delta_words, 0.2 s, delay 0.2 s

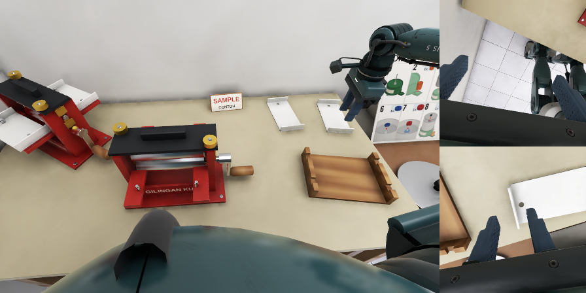R 378 413 483, 0 100 1, 6 -1 100, 36. L -443 124 86, 0 100 0, 97 0 26, 110. Base. Head -15 50. Camera 501, 0 76 64, 100 0 0

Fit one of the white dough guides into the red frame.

R left 8 down 59 tipaway 0 close 13 L right 0 B500500500
